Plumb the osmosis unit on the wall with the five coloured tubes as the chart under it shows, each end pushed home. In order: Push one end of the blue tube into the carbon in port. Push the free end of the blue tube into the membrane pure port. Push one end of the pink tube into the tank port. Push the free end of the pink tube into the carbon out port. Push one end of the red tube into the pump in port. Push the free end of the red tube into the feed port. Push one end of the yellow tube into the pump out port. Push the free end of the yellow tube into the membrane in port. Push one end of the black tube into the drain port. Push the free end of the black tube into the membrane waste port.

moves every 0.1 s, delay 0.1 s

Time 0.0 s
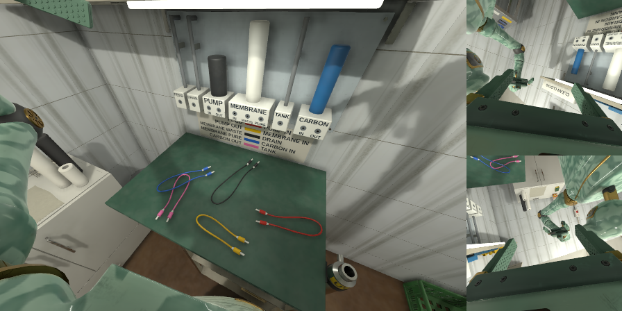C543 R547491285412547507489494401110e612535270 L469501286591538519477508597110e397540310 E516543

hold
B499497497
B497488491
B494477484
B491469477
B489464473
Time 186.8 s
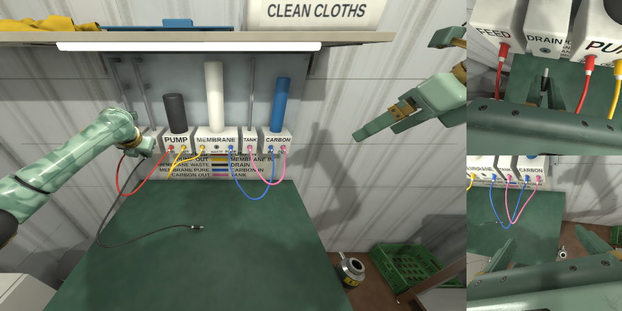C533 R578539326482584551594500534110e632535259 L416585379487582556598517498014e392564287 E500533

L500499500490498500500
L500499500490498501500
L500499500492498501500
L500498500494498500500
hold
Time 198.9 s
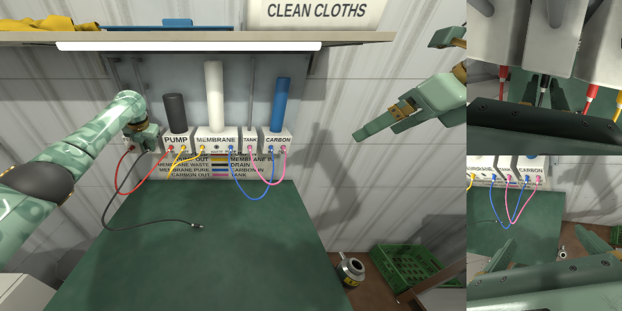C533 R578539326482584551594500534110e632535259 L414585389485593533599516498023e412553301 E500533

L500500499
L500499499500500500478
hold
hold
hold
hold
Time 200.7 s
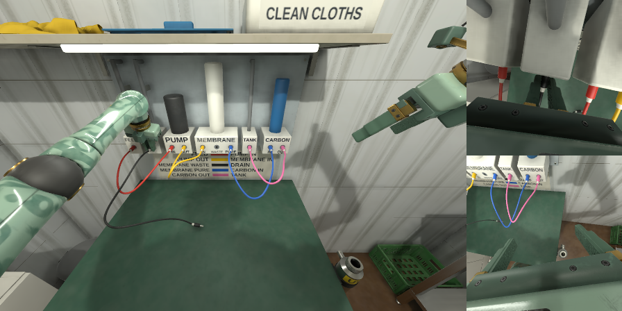C533 R578538326482584551594500534110e632535261 L414585392486594531599516498014e417550305 E500533

hold
hold
hold
hold
hold
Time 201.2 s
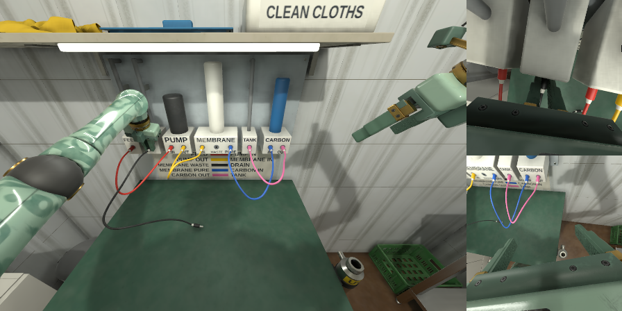C533 R578538326482584551594500534110e632535260 L414585390485594530599516498013e417550304 E500533

L500503500
L500503497
L500503496
hold
L500502496498500500500
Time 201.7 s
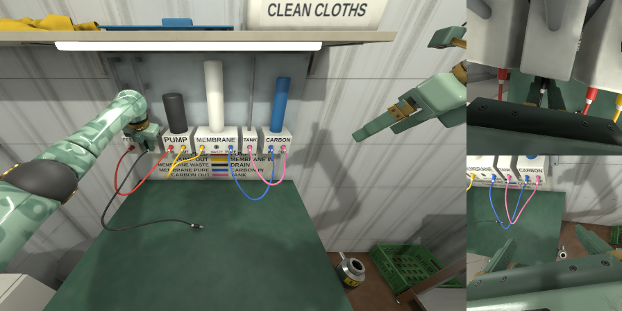C533 R578539325482584551594500534110e632535259 L414585389485594532599516498013e414552302 E500533

hold
hold
L500502496
L500502497
L500502499499500500500
L500501502501500500500
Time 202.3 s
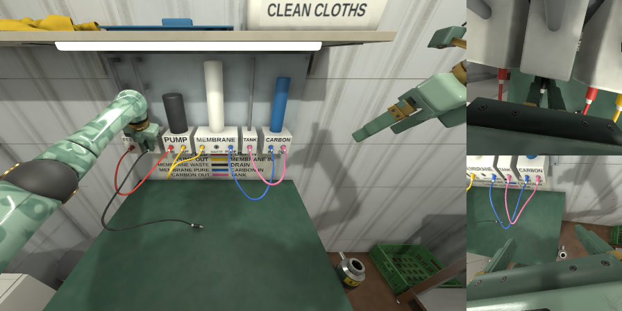C533 R578539326482584551594500534110e632535259 L414585389485594532599516498013e414552302 E500533

L499501503
hold
L499501502
L499500501500500500510
hold
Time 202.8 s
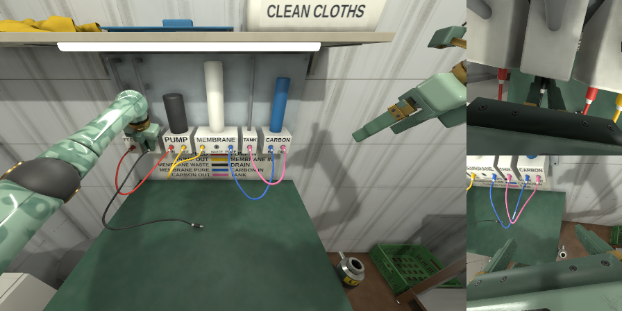C533 R578538326482584551594500534110e632535260 L414585390486594532599516498013e415551303 E500533

L500500499501500500503
L501499497
L500498496
L500493496
L501487494499500500505
